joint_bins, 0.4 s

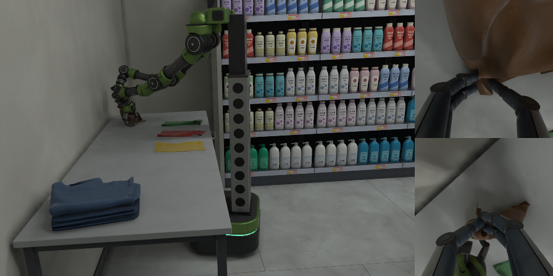R joints 0 43 63 37 -89 115, 729 -154 930, 0 0 -100, -34 -94 0, 0, tips 0 -8 144, 12 2 146, -12 3 146. L joints -21 48 34 38 -93 73, 635 -65 817, 0 0 -100, -60 -80 0, 20, tips 0 19 145, 12 -18 146, -12 -18 147. Torso joints 610. Base. Camera -285 2260 1452, 16 -94 -30, -99 -15 -4

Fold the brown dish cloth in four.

128 128 128 128 128 128 0 128 128 128 128 128 128 128 128 128 128 129 127 128 129 128 15 128 124 128 128 131 129 128 132 128 128 128 128 128
